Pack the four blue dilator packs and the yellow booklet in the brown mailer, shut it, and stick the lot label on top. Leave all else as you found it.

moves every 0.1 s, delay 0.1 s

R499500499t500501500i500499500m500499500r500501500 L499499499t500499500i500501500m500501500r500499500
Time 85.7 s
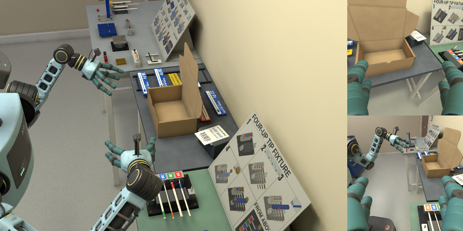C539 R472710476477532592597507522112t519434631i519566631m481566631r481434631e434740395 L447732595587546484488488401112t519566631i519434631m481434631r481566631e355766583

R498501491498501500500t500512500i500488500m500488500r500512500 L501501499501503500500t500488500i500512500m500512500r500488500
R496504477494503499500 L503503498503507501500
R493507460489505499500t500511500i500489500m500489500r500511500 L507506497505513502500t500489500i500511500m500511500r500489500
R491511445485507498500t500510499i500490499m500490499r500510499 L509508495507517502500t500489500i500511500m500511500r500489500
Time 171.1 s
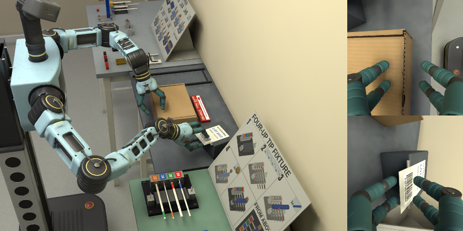C539 R531768554575553539547415524020t519483632i519518631m481519631r481482631e443734472 L485764595530593478406526480049t519532631i519467631m481468631r481532630e432722674

Rt500506500i500495500m500495500r500505500
Rt500506500i500495500m500495500r500505500
Rt500506500i500495500m500495500r500505500
Rt500506500i500495500m500495500r500505500
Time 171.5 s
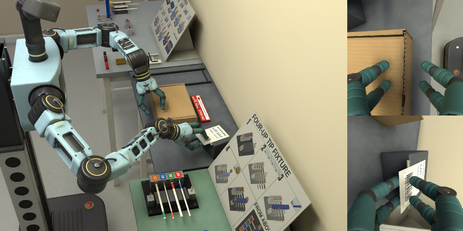C539 R531768554575553539547415524007t519489632i519513631m481513631r481487631e443734472 L485764595530593478406526480049t519532631i519467631m481468631r481532630e432722674

Rt500506500i500495500m500495500r500505500
Ri500495500m500495500r500505500
Ri500495500m500495500r500505500
Rt500503499i500498499m500498499r500502499
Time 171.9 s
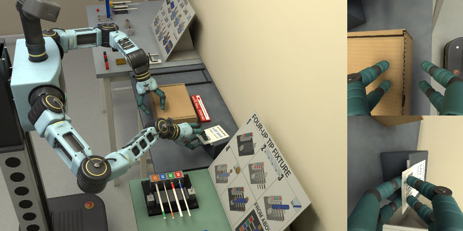C539 R531768554575553539547415524000t519494632i519510632m481509631r481492631e443734472 L485764595530593478406526480049t519532631i519467631m481468631r481532630e432722674

Rt500506497i500494497m500494497r500506497
Rt500509495i500489494m500489494r500510494
Rt500510495i500486493m500487493r500511494 Lm500499499
R499498500m500487494 L499498501
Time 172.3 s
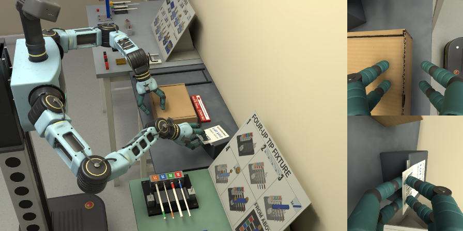C539 R531767554575553539547415524000t519495631i519508631m481508631r481495630e443734472 L485764595530593478406526480049t519532631i519467631m481467631r481532630e432722674

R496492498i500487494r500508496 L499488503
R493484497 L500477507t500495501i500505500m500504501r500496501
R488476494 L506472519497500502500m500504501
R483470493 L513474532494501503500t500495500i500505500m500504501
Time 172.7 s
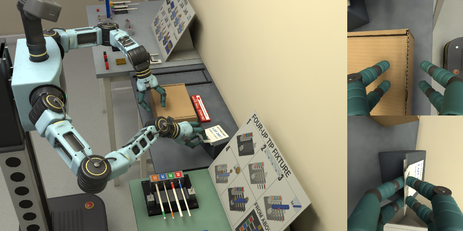C539 R530764553575553539547415524000t519497630i519508631m481507630r481495629e442732471 L486759598530593477405525480043t519529631i519470631m481469631r481529631e431720675

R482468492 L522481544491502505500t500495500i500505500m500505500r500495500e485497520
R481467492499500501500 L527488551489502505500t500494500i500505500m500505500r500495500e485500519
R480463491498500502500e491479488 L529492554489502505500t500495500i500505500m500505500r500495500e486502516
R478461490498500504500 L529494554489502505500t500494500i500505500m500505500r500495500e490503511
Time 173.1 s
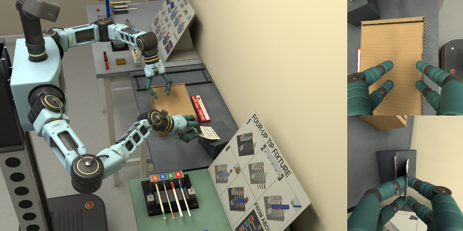C539 R524753550575554538548416524000t519497630i519508631m481506630r481494630e438726466 L494753613523591466404517479032t519523631i519475631m481474631r481524631e426720682

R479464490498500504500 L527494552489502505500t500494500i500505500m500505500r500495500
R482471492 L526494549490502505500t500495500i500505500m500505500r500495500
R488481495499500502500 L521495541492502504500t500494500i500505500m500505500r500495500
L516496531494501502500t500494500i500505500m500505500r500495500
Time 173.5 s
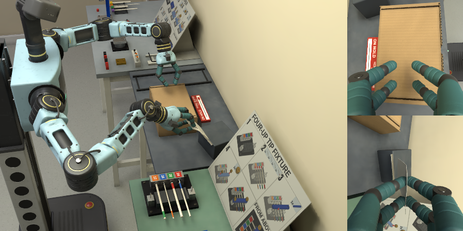C539 R518743547573557537551418525000t519497630i519508631m481506630r481494630e436721463 L503751629517588455402508480020t519516631i519481631m481480631r481519631e425721683

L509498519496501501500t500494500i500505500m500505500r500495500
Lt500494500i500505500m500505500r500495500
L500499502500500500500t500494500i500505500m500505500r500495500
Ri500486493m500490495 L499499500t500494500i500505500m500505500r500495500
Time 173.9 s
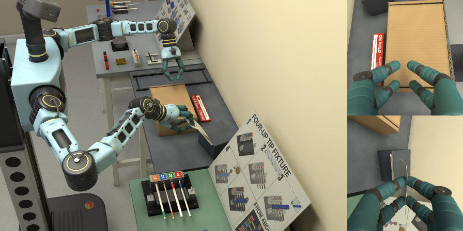C539 R518742547573558537552418526000t519497630i519508631m481506630r481494630e435720463 L506751633515586451402506481007t519509631i519486631m481485631r481513631e426721682

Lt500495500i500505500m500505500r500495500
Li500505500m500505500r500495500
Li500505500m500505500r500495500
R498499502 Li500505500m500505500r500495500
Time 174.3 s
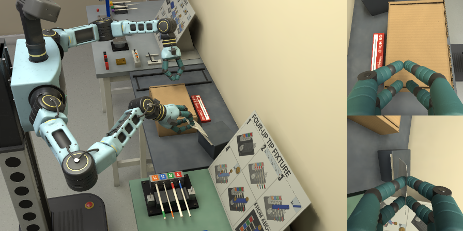C539 R518742547573558537552418526000t519497630i519508631m481506630r481494630e435720463 L506751633515586452402507481000t519505632i519491631m481491631r481508631e426720682

R496499513500501500500 Li500505500m500505500
R493499528500503500500 Lt500497499i500504499m500503499r500497499
R490499544500505500500 Lt500496498i500506497m500504498r500495498
R488498556500507500500 Li500505497r500496498
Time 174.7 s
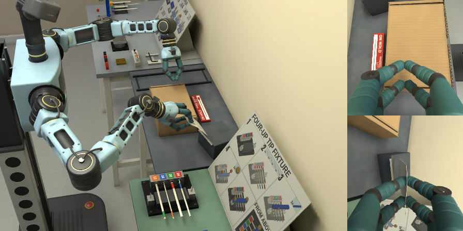C539 R516742554574558535552418524000t519497630i519508631m481506630r481494630e441723468 L506751633515586452402507481000t519505632i519492632m481493631r481506632e426720682

R486498563500508499500e548517554 Lr500496498
R485497566500508499500 Lt500496498i500506497m500505498r500495497
R485497566500508499500
R484498566500508499500 Lr500495498
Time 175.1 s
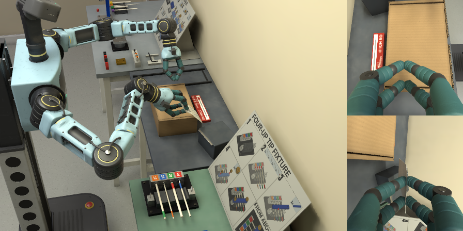C539 R512742575577558528554418519000t519497630i519508631m481506630r481494630e457729487 L506751633515586452402507481000t519504631i519492631m481493631r481506631e426720682

R484498566500508500500 Lt500497498
R484498566500508499500e523499576
R485498565500507500500 Li500505498m500504498
R485499561500507499500 L500500498t500497499
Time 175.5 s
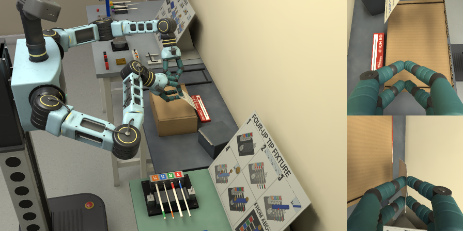C539 R508741597579558521556418514000t519497630i519508631m481506630r481494630e466730512 L506751634515586452402507481000t519505631i519492631m481493631r481506631e426720682

R485505549500505500500 L508502488499500501500
R485514534500504500500 L517504475498500502500
R485522517500502501500 L526506462497499504500r500496498
R484528504500501502500t500507497r500508497 L530509455497499504500t500497498
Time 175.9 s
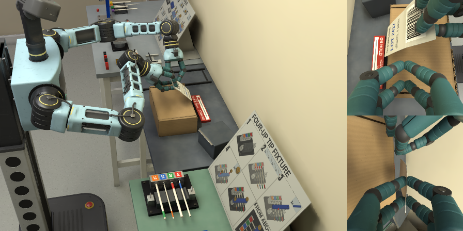C539 R503745611580558516557418512000t519497630i519508631m481506630r481494630e466730528 L510752628513586450402504481000t519505631i519492631m481493631r481505631e431720675

R483530497500500503500 L523513458498499503500t500498498i500504498
R483529497500499504500t500510495i500488495r500510496 L513517463498500502500t501494498i500507497m500508497r500492497
R485527497499499505500 L503520474t501494498i500508496m500509496r500491496
R489523498499499506500t500507497i500492497m500493497r500508496e498507495 L497521481t500494497i500510495m500510495r500490495
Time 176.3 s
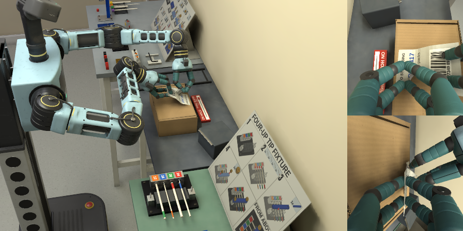C539 R498755610578561515560421512000t519496631i519507630m481506630r481494630e464736527 L517757615510585448402499481000t519504631i519493631m481493631r481505631e437721663

R494515499t500502499i500497499m500497499r500503499e499504497 L496517488500499499500t500493497i500511495m500511495r500489495
R497508499t500498500i500501499m500501500r500499500 L497511494t500492496i500513494m500512494r500488494
Rt500496500i500503500m500503500r500496500 L498509497t500491496i500514494r500488494
R500500499t500495500i500505500m500505500r500494500
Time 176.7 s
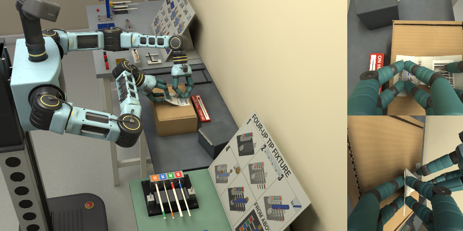C539 R497759610575564515563423513000t519493631i519508630m481507630r481492630e464737527 L516760613512585448402501480000t519504631i519493631m481493630r481504630e437723664

R500499499t500483499i500514500m500516500r500484500 Lt500497499i500505498m500504499r500497499
R499498499t500482499i500511500m500512501r500482500 Lt500498499i500504498m500503499
R496498499t500484498i500508500r500483500 Lr500498499
R492497498t500490499r500487500
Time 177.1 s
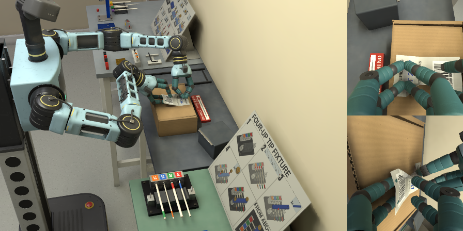C539 R497759610575564515563423513027t518476631i519519630m481519631r481477630e464737527 L516760613511585449402501480000t519505631i519492631m481494629r481505630e437723664

R489497498t500496499i500500501m500500501r500495500 Lm500502500
R488497497t500505500i500494499m500494499r500508499 Lt500498499i500504498r500497499
R487498497500500502500t500511499i500489497m500489497r500515497 Lm500501500
R486499497499500503500t500512498i500488495m500488495r500516496
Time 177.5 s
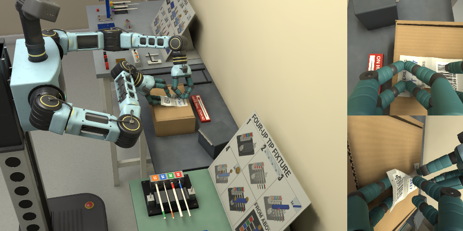C539 R495758609576564515562423513021t518478630i519516630m481516630r481480630e464737527 L516760612511585448402500480000t519505631i519492631m481495629r481507630e437723663

R484498497499500504500r500510497
R484498497t500504499i500496499m500496499r500504499 Lm500499500
R482497497500500503500t500501501i500501502m500500502r500500501 Lr500496499
R482497496500500503500t501499501i500503503m500503503r500498502
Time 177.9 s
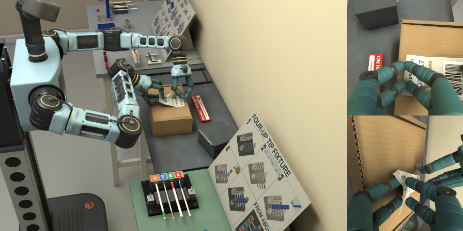C539 R490758608573566515565425513006t518486629i519508627m481508627r481488629e463738527 L516760612511585448402500480000t519505631i519492631m481494629r481507629e437723663

R485497497t501496501i500508503m500509503r500496501 Lr500497500
R494499498499500502500t500493502i500511503m500512503r500491502
Rt500494501i500510502m500510502
Lr500498500
